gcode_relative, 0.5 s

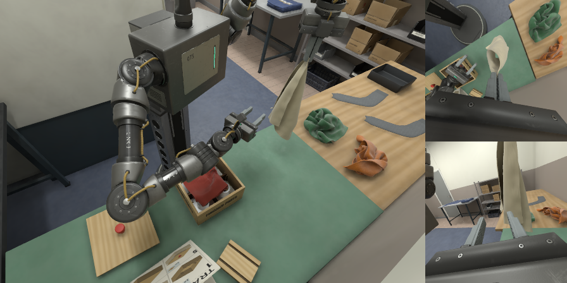R 401 -4 1116, 8 100 0, 100 -8 1, 47. L 479 97 1328, 0 1 -100, 88 47 0, 2. Base. Camera 614 -568 1639, -37 52 -77, 79 62 4

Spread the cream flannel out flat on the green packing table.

T2 G91 G1 X0.0 Y0.0 Z0.0 A0.0 B0.0 C0.0 S0.0
